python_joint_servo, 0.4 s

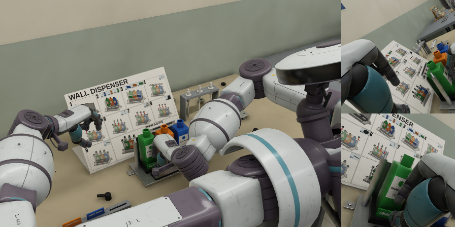R joints 123 -2 -105 119 24 -116 127, 578 243 867, 51 8 -86, 85 -16 49, 5, tips 21 40 153, 23 77 155, 9 54 93. L joints 105 97 -68 110 149 -48 -65, 614 444 1015, 29 -40 -87, -50 72 -49, 25, tips 22 -27 153, 22 -89 155, 9 -54 93. Torso joints 316. Base. Camera -361 625 1671, 77 -36 -52, -44 -90 -2
right.servo_j([2.140, -0.042, -1.837, 2.083, 0.416, -2.024, 2.210])
right.gripper.move(0.005)
right.move_thumb(0.021, 0.040, 0.153)
right.move_index(0.023, 0.077, 0.155)
right.move_middle(0.009, 0.054, 0.093)
left.servo_j([1.825, 1.697, -1.193, 1.911, 2.602, -0.830, -1.143])
left.gripper.move(0.025)
left.move_thumb(0.022, -0.027, 0.153)
left.move_index(0.022, -0.089, 0.155)
left.move_middle(0.009, -0.054, 0.093)
torso.move(0.316)
base.move(0.000, 0.000, 0.000)

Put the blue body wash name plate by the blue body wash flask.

right.servo_j([2.314, -0.031, -1.810, 2.204, 0.615, -2.017, 2.290])
right.move_index(0.023, 0.076, 0.155)
right.move_middle(0.008, 0.054, 0.092)
left.servo_j([1.821, 1.693, -1.197, 1.913, 2.598, -0.824, -1.144])
left.move_middle(0.009, -0.055, 0.092)
torso.move(0.320)
